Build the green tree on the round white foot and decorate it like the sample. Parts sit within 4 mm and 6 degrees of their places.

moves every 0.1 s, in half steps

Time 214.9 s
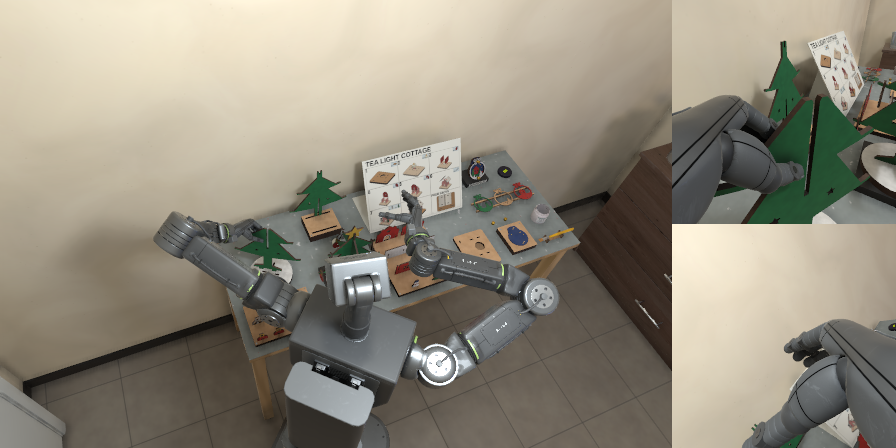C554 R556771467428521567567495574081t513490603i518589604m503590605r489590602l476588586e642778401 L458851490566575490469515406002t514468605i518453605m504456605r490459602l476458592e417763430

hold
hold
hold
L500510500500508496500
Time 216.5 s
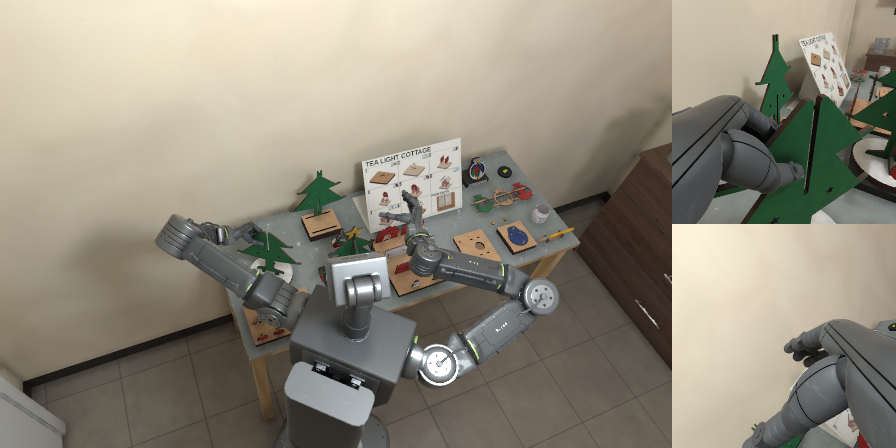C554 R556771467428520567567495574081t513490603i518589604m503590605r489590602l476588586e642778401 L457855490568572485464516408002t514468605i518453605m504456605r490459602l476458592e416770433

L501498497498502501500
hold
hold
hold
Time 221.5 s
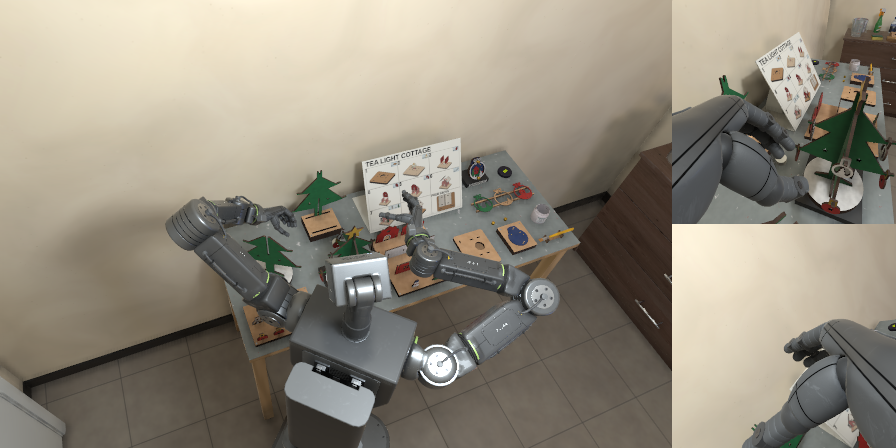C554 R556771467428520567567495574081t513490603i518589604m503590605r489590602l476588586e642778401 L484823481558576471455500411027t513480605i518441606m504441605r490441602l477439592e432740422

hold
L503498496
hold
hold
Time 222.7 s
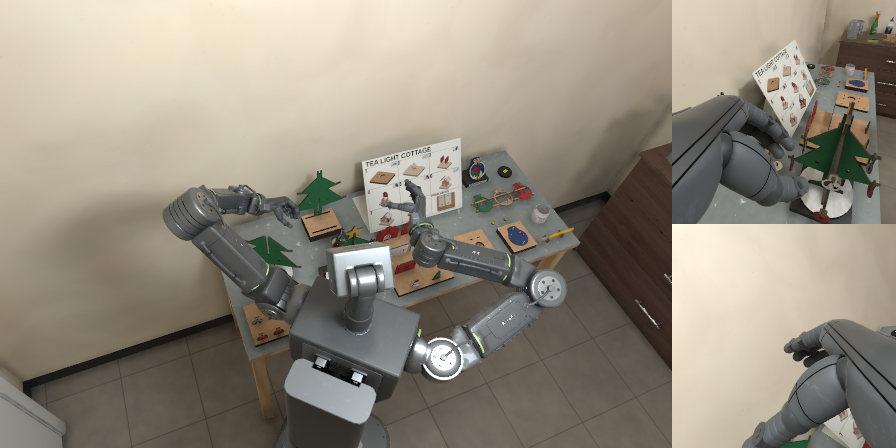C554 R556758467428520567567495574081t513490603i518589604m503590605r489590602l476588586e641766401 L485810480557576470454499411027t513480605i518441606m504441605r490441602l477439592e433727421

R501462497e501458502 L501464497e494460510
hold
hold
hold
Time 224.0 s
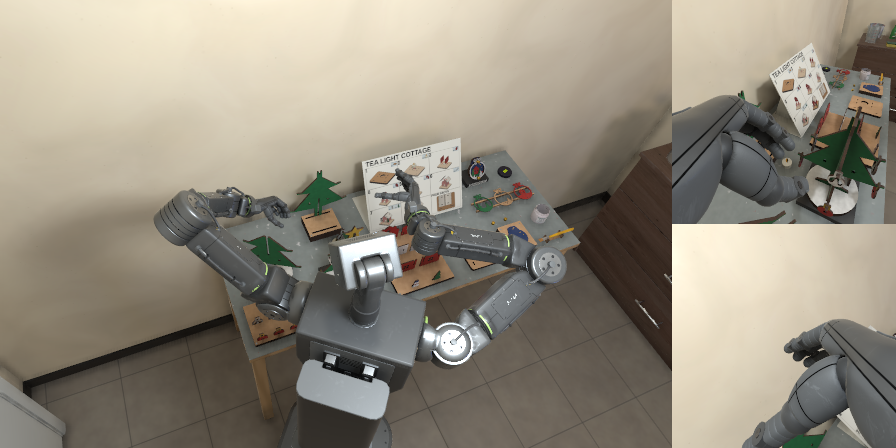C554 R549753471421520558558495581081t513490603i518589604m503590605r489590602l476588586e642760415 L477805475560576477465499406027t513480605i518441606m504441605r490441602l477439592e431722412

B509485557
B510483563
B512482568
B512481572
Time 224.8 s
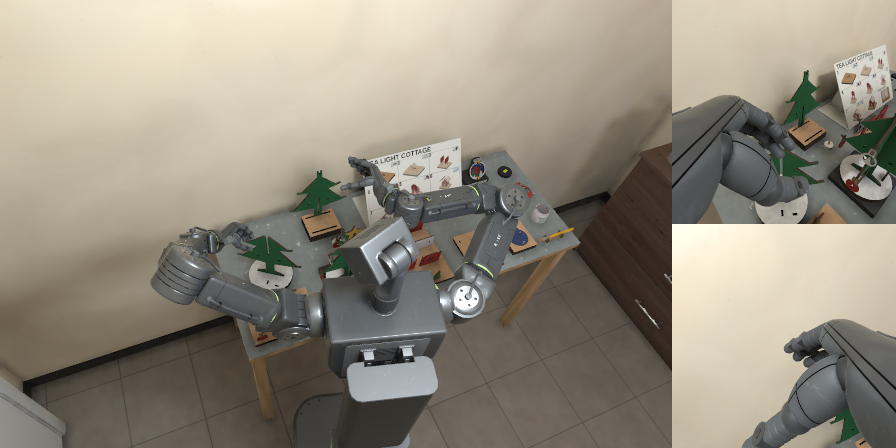C554 R521753478404520520520495598081t513490603i518589604m503590605r489590602l476588586e629760466 L454805453564576504507499400027t513480605i518441606m504441605r490441602l477439592e438722376

B514478584
B514478583
B514478582
B513479580
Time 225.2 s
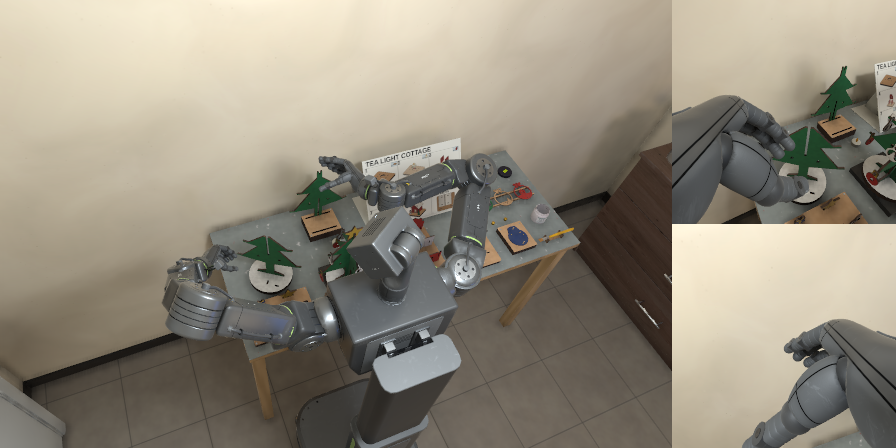C554 R504753477402520496495495600081t513490603i518589604m503590605r489590602l476588586e611760491 L445805436561576520531499405027t513480605i518441606m504441605r490441602l477439592e449722357

B512479577
B512480573
B512481570
L502498499 B511483565
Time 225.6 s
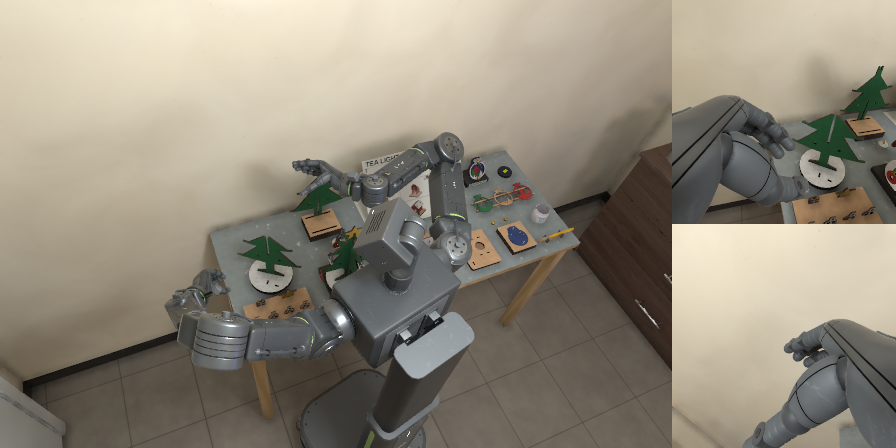C554 R490753472406520474473495596081t513490603i518589604m503590605r489590602l476588586e591760510 L441805418555576533552499414027t513480605i518441606m504441605r490441602l477439592e462722342

B510484559
B508486552
B507488545
B506490538
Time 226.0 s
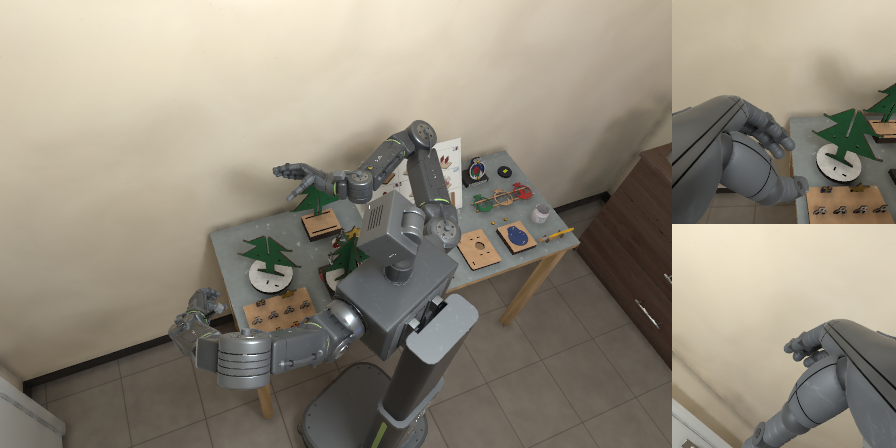C554 R480753467411520459458495590081t513490603i518589604m503590605r489590602l476588586e574760520 L440805406549576541565499424027t513480605i518441606m504441605r490441602l477439592e474722334

B505492531
B503494523
B502496514
hold
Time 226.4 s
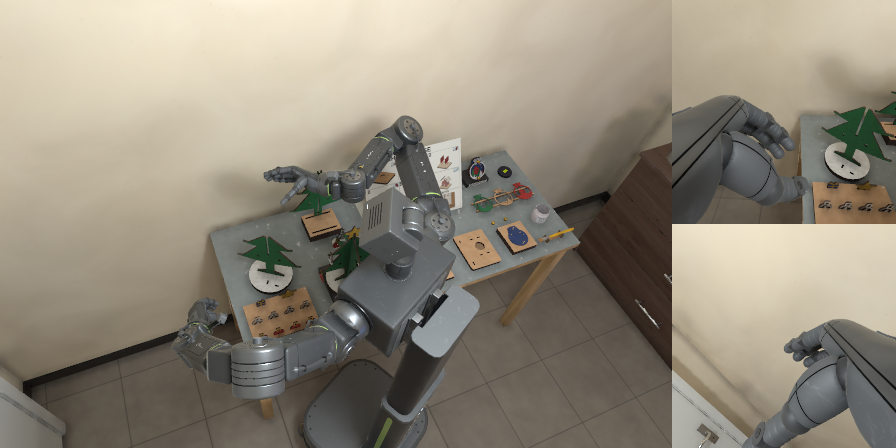C554 R475753463414520453451495587081t513490603i518589604m503590605r489590602l476588586e565760524 L441805400546576545570499429027t513480605i518441606m504441605r490441602l477439592e479722331

hold
hold
hold
R511510514506500490500t500505501i500495501m500495500r500495500l500497502
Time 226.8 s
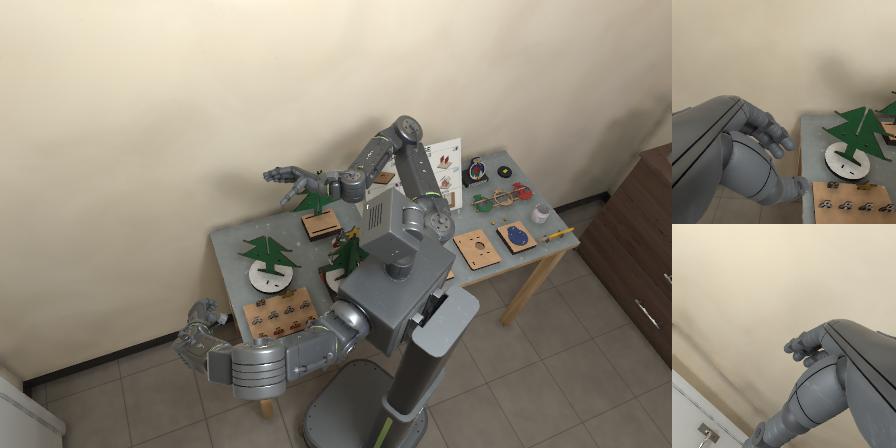C554 R475753463414520453451495587081t513490603i518589604m503590605r489590602l476588586e565760524 L441805400546576545570499429027t513480605i518441606m504441605r490441602l477439592e479722331

R521522534511502481500t500510501i500490501m500489500r500489500l500492504
R534540561515502475500t500511501i500487501m500488500r500488500l500491504
R544556581515502475500t500512500i500489500m500488500r500488500l501491504
R551570595515502475500t500511500i500489500m500488500r500488500l500492502e617534516
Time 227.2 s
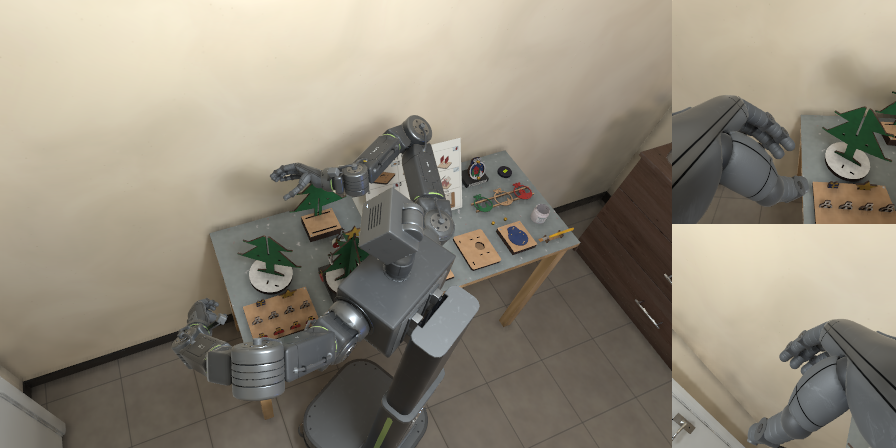C554 R479759471417533456451495587061t513502605i518575606m503576605r490576602l477578590e575762526 L441805400546576545570499429027t513480605i518441606m504441605r490441602l477439592e479722331

R555578602514502478500t500511500i500489500m500488500r500488500l500489501e624542508
R555582604512502479500i500493500r500493500l500491500e627544500
R554582605511502481500t501512499i500495500m500498500r500496500l500494500e623546491
R553582603509502482500t500500499m500498500r500498500l500498500e619540484
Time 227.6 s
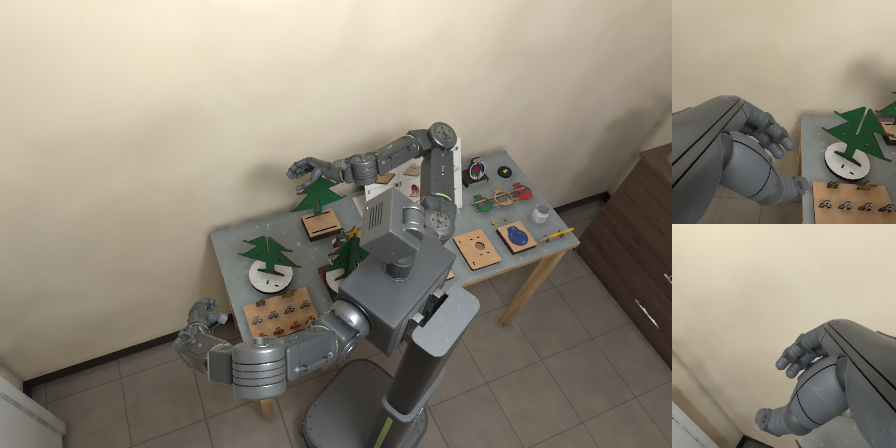C554 R488773488421546459451494587039t513514605i518565606m503565605r490565602l477567591e595769526 L441805400546576545570499429027t513480605i518441606m504441605r490441602l477439592e479722331

R553584603510502484500t500503500i500497500m500496500r500497500l500497500
R554586605510502484500t501513497i500491498m500494499
R553586603510500484500t500501501i500498500m500498500r500498500
R553586603508500485500t500507499i500496499m500497499
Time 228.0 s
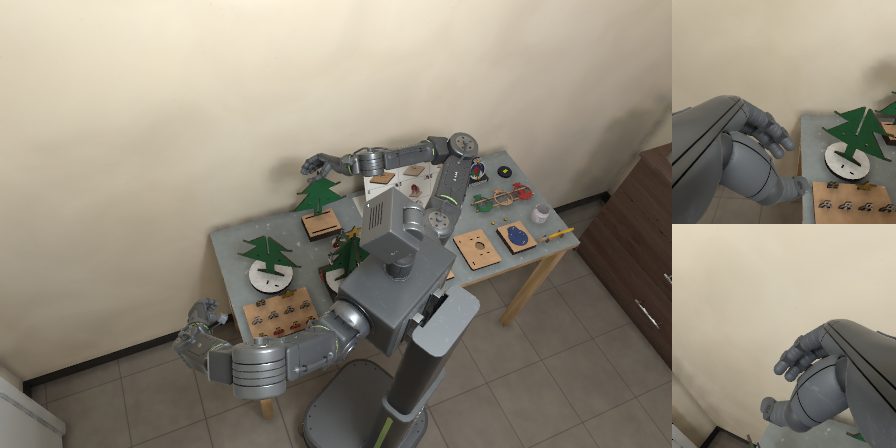C554 R496787506426555462451494587025t514522603i518558605m503561605r490563602l477564591e612775522 L441805400546576545570499429027t513480605i518441606m504441605r490441602l477439592e479722331

R551588604508502485500t499495501i500503500m500501500
R550588602508502485500i500503500
R550590602510502484500
R549590601510502484500
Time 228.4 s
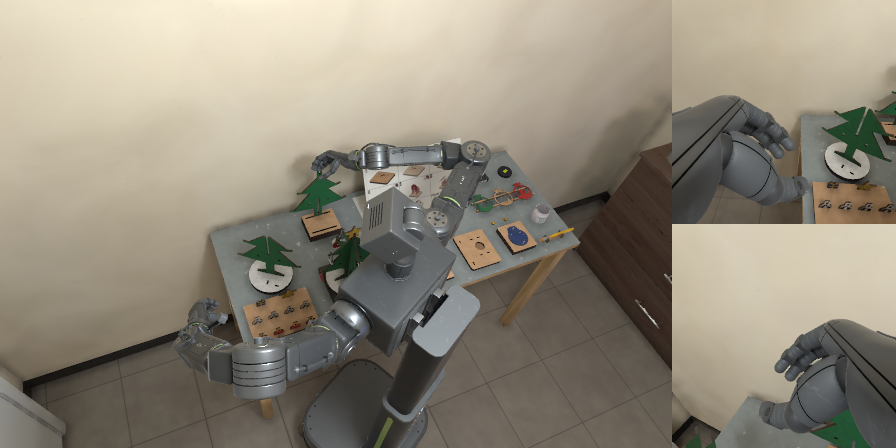C554 R504802523431563465451495587031t513518604i518561605m503562605r490562602l477564591e622778518 L441805400546576545570499429027t513480605i518441606m504441605r490441602l477439592e479722331

R546590600510502484500
R546592600510502484500
R544594599512502483500
R543598597511502481500
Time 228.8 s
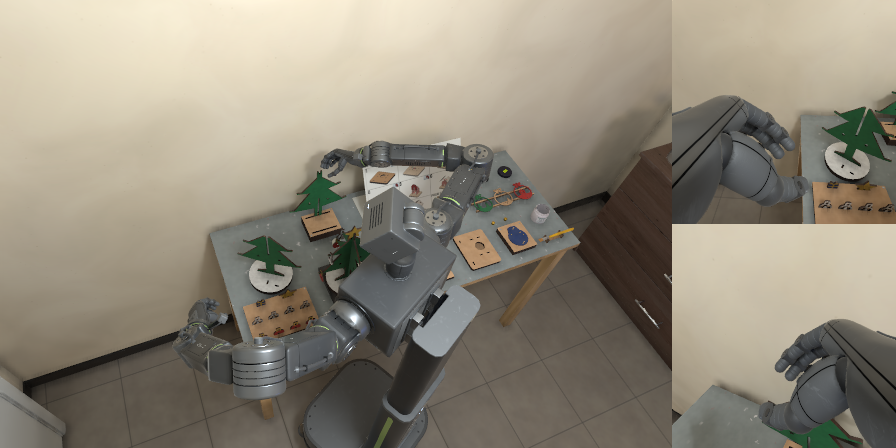C554 R512818540436570469451494587032t512518604i518562605m503562605r490562602l477564591e624779516 L441805400546576545570499429027t513480605i518441606m504441605r490441602l477439592e479722331

R537600593513502480500
R531604587514504478500
R525604579515504475500
R513594558515504475500e456512524
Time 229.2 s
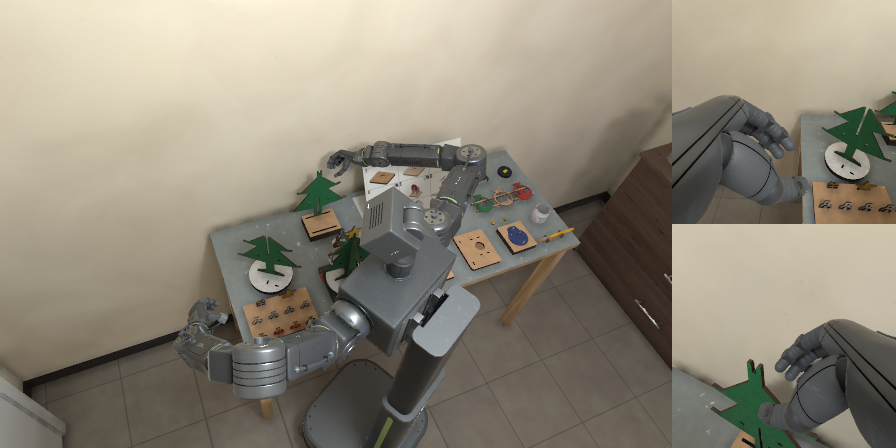C554 R517835555445579474451494587032t512518604i518562605m503562605r490562602l477564591e620782518 L441805400546576545570499429027t513480605i518441606m504441605r490441602l477439592e479722331

R501580538515502477500
R495550518512502483500
hold
hold
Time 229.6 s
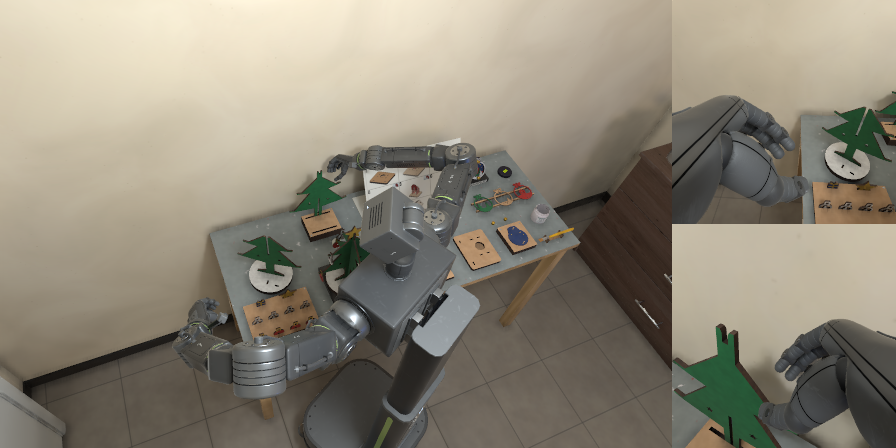C554 R518846560453586480451494587032t512518604i518562605m503562605r490562602l477564591e615783521 L441805400546576545570499429027t513480605i518441606m504441605r490441602l477439592e479722331

hold
hold
hold
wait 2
R501498497
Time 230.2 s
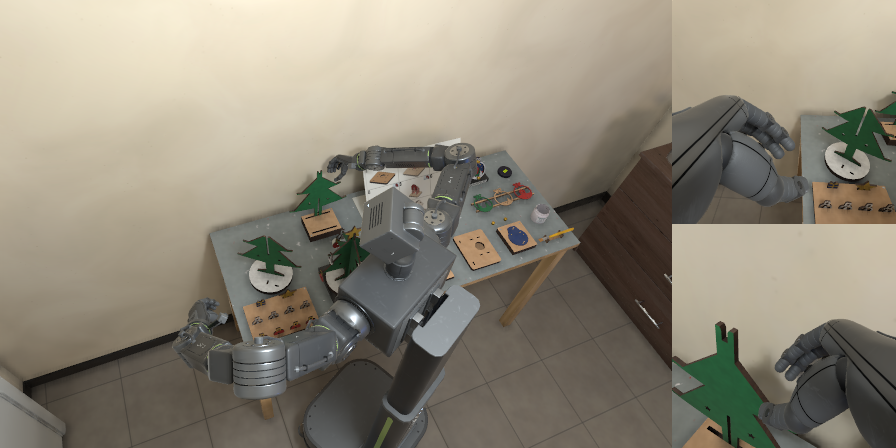C554 R518846560454586481452494587032t512518604i518562605m503562605r490562602l477564591e614783521 L441805400546576545570499429027t513480605i518441606m504441605r490441602l477439592e479722331

hold
hold
R492520493
R481542489502500499500
R475560485
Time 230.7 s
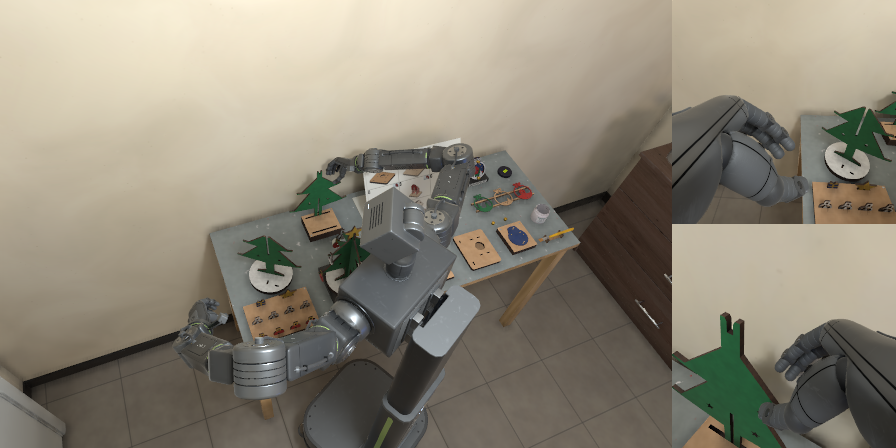C554 R516850559454587481452493587032t512518604i518562605m503562605r490562602l477564591e613784522 L441805400546576545570499429027t513480605i518441606m504441605r490441602l477439592e479722331

R472562483
R475554485
R479544488
R488526493
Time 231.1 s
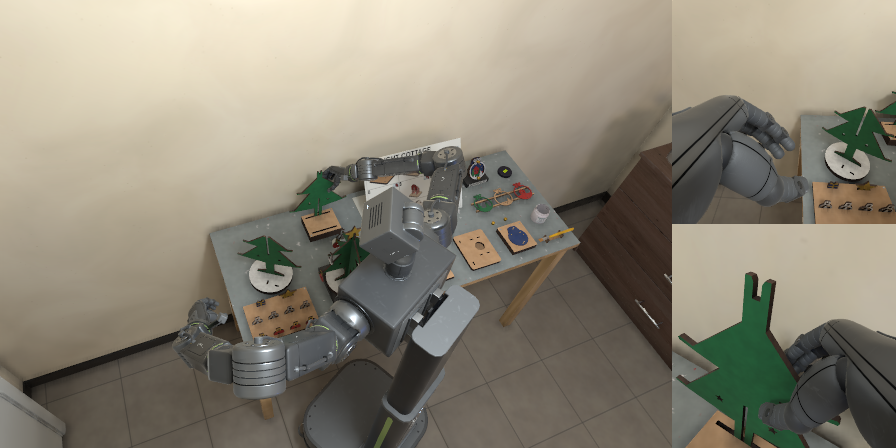C554 R512859557454587481452493587032t512518604i518562605m503562605r490562602l477564591e608789523 L441805400546576545570499429027t513480605i518441606m504441605r490441602l477439592e479722331

hold
hold
Rt500502500i500498500m500498500r500497500l500497500
R501500497t500504500i500496500m500496500r500495500l500494500
Rt500504500m500496500r500495500
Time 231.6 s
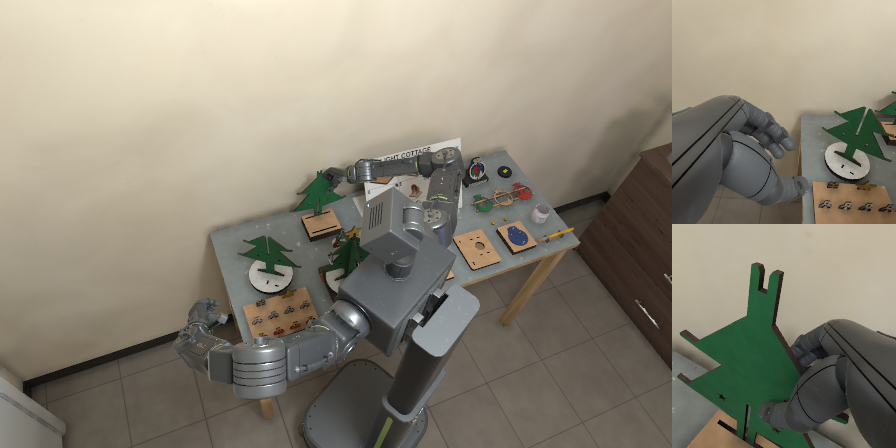C554 R511860557454587481452493587028t513519604i518560605m503560605r490560602l477561591e607790523 L441805400546576545570499429027t513480605i518441606m504441605r490441602l477439592e479722331

Rt500504500i500496500m500496500r500495500l500495500
Rt500503500i500496500m500496500r500495500l500495500
Rt500503500i500496500m500496500r500494500l500495500
Rt500503500i500496500m500496500r500494500l500495500
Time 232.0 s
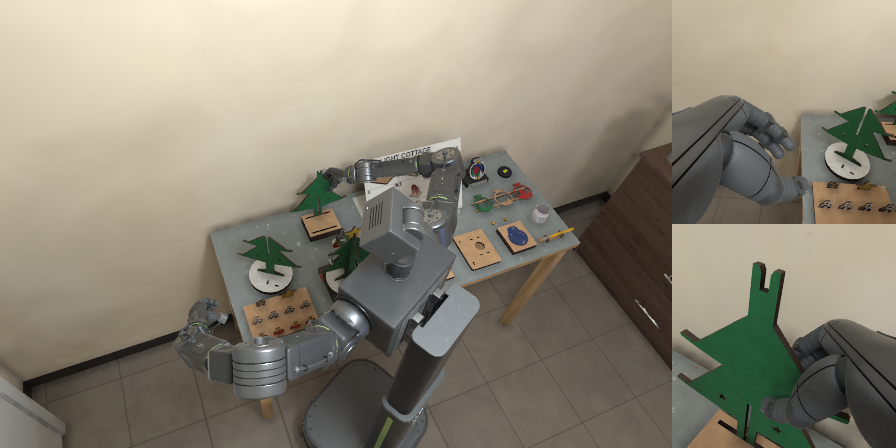C554 R511860557454587481452493587019t513523604i518555605m503555605r490553602l477554592e606790523 L441805400546576545570499429027t513480605i518441606m504441605r490441602l477439592e479722331

Rt500504500i500496500m500496500r500494500l500495500
Rt500504500i500496500m500496500r500494500l500495500
Rt500504500i500496500m500496500r500494500l500495500
Rt500504500i500496500m500496500r500495500l500495500
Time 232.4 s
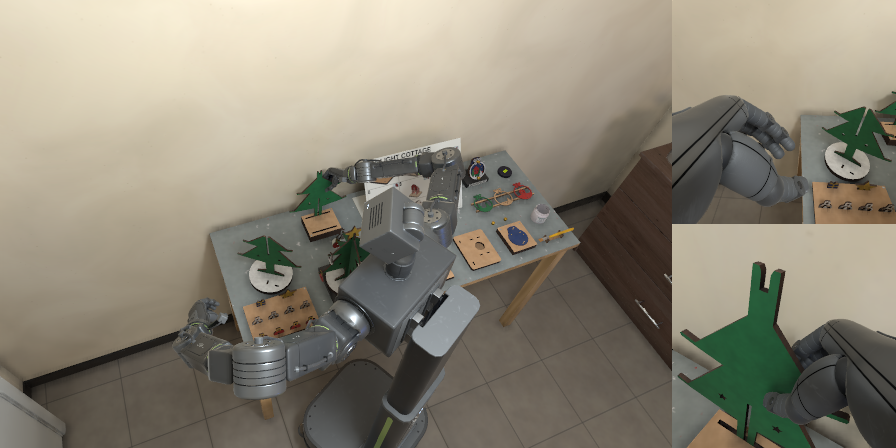C554 R511860557454587481452493587010t513528604i518550605m503550605r490545603l477548592e607790523 L441805400546576545570499429027t513480605i518441606m504441605r490441602l477439592e479722331

Rt500504500i500496500m500496500l500495500
Rt500504500i500495500m500496500
Rt500501500i500498500m500495500
Rm500497500r500499500
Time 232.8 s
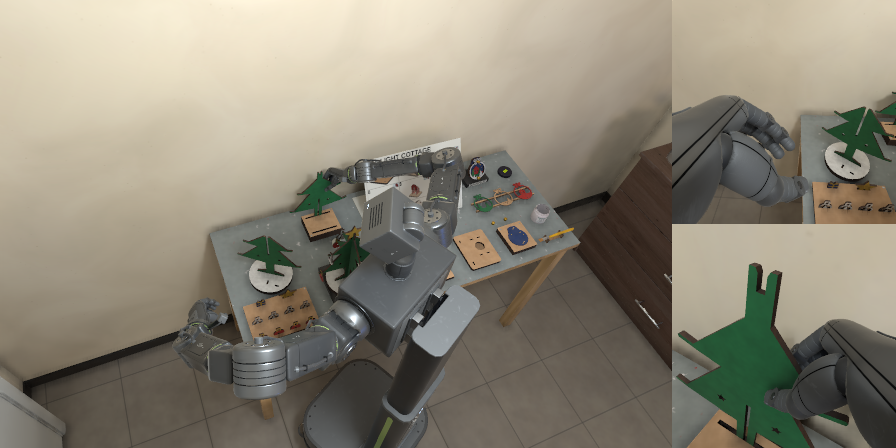C554 R511860557454587481452493587004t513530605i518547606m503545605r490542603l477543592e607790523 L441805400546576545570499429027t513480605i518441606m504441605r490441602l477439592e479722331

Rt500506498i500497499m500500499l500499500
Rt501512496i500495498m500500499
hold
Ri499494498m500498499r500499500
Rt500509497m500497499
hold
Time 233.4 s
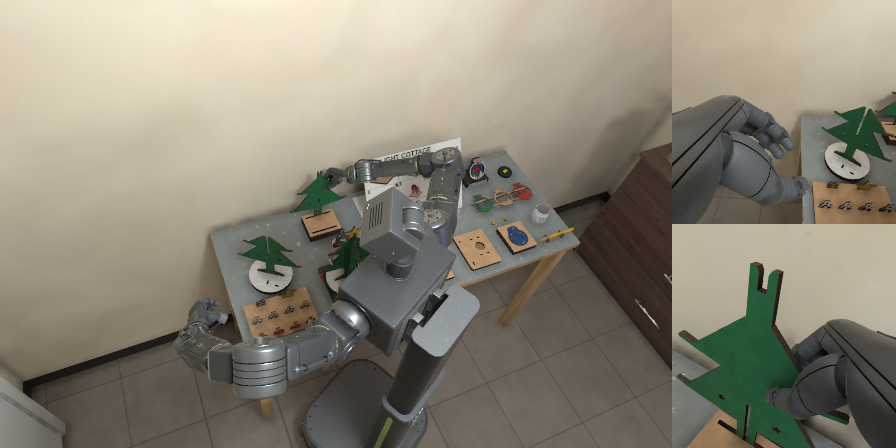C554 R511860557454587481452493587002t513532604i517547606m503546605r490541603l477543592e607790523 L441805400546576545570499429027t513480605i518441606m504441605r490441602l477439592e479722331

hold
R501480497
R501458497
R500430496500498500500
R500412491500494500500
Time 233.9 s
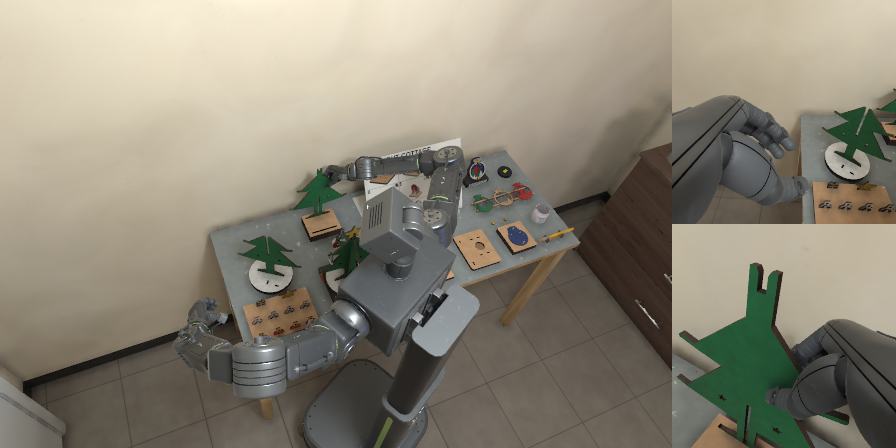C554 R511855557454587481452493587002t513532604i517547606m503546605r490541603l477543592e608788523 L441805400546576545570499429027t513480605i518441606m504441605r490441602l477439592e479722331

R494408478497482499500
R489410463496470497500
R477412449494464496500
R470412439495462498500e494468505
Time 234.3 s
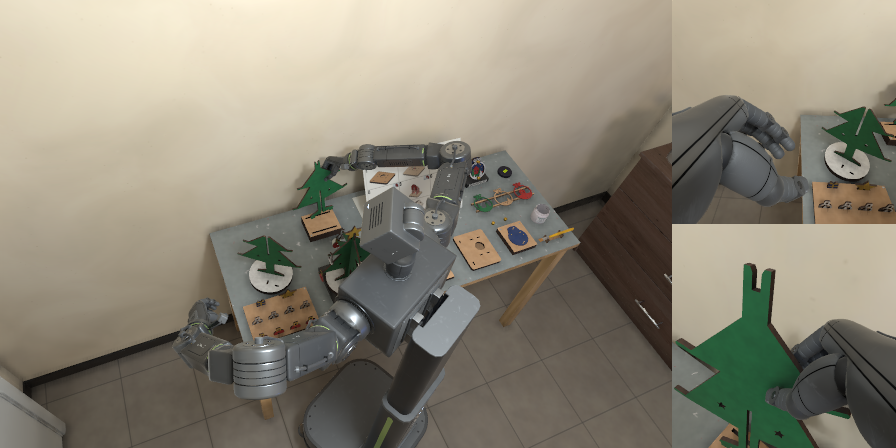C554 R509840552458587475441495581002t513532604i517547606m503546605r490541603l477543592e611782523 L441805400546576545570499429027t513480605i518441606m504441605r490441602l477439592e479722331

R463410433495462498500
R460412428496464500500
R458412427496466500500
R455414426497468499500
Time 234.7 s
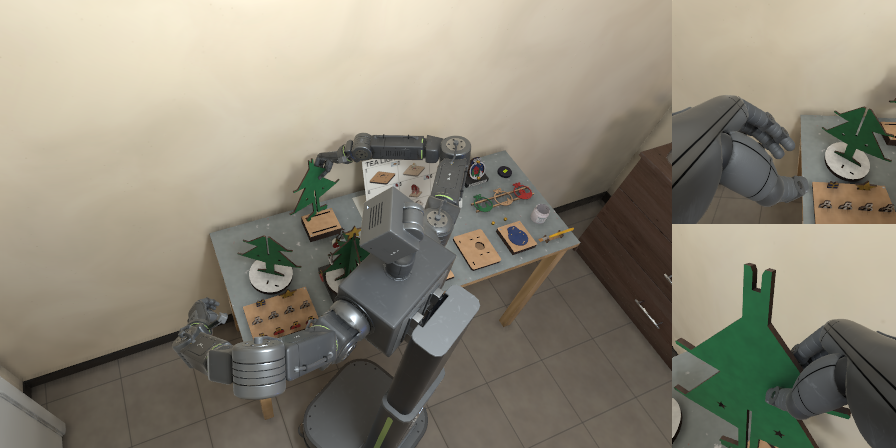C554 R503826541465587465426498567002t513532604i517547606m503546605r490541603l477543592e608778524 L441805400546576545570499429027t513480605i518441606m504441605r490441602l477439592e479722331

R453416427498470501500
R452418425498472501500
R450420424499474503500
R450422424499474503500
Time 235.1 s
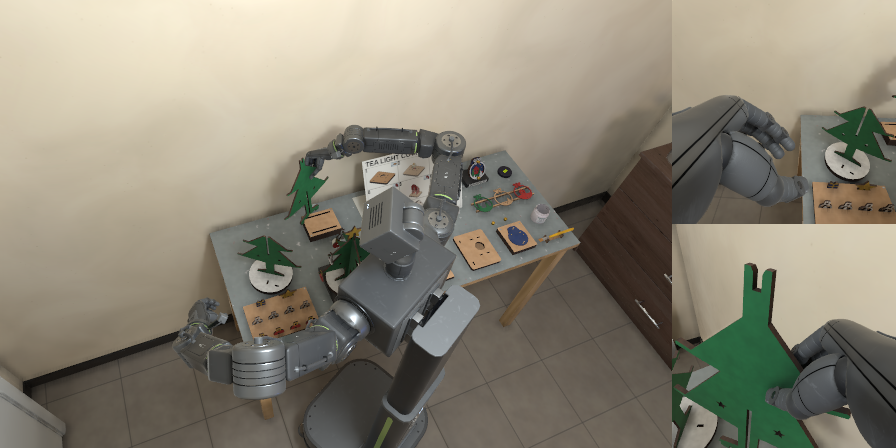C554 R495813529471586459416498554002t513532604i517547606m503546605r490541603l477543592e602775525 L441805400546576545570499429027t513480605i518441606m504441605r490441602l477439592e479722331

R447424423499474503500e443474510
R445428424499472503500e437468508
R443430423502472504500
R440434423502472504500
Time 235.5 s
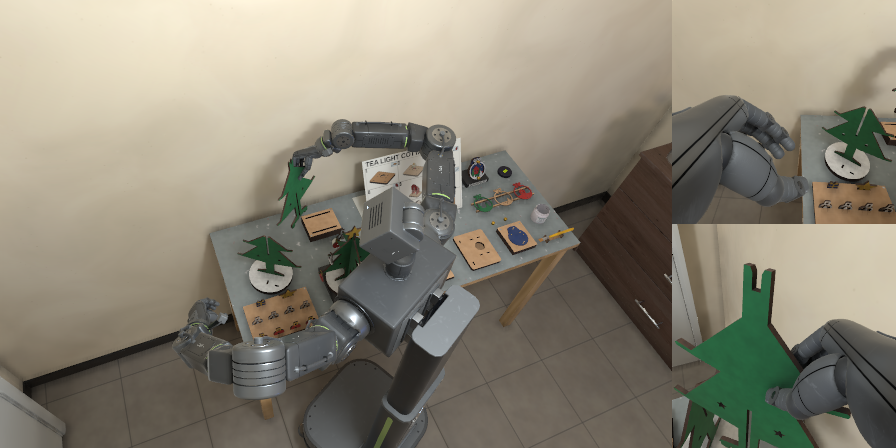C554 R486801517477586455409497541002t513532604i517547606m503546605r490541603l477543592e593770527 L441805400546576545570499429027t513480605i518441606m504441605r490441602l477439592e479722331

R436440420501472506500
R432448420502470508500
R427460420503468510500
R428476426505466511500
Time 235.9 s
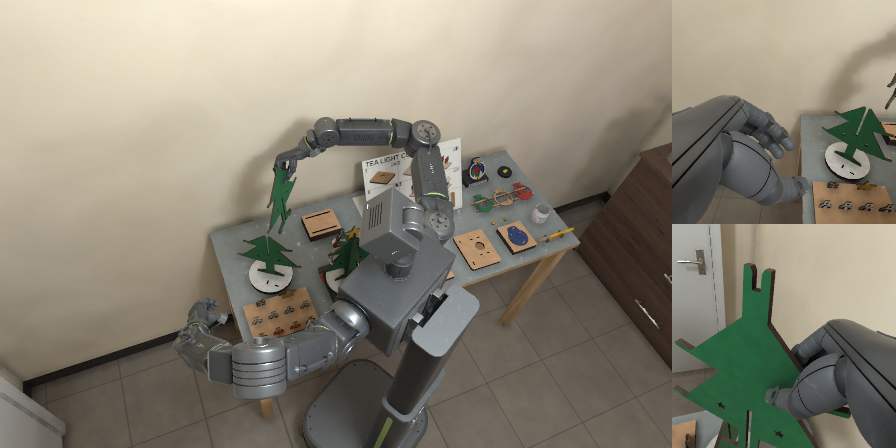C554 R475792504482586453403493525002t513532604i517547606m503546605r490541603l477543592e580767527 L441805400546576545570499429027t513480605i518441606m504441605r490441602l477439592e480722331

R437498439505470511500e425504492
R449512456503474510500
R470514475502484508500
hold
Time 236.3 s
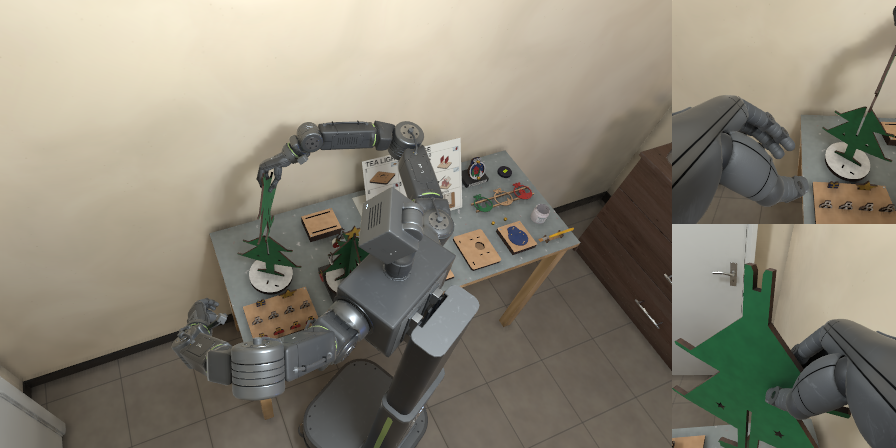C554 R465793495485586452401488509002t513532604i517547606m503546605r490541603l477543592e569768526 L441805400546576545570499429027t513480605i518441606m504441605r490441602l477439592e479722331

hold
hold
Rm501496498
hold
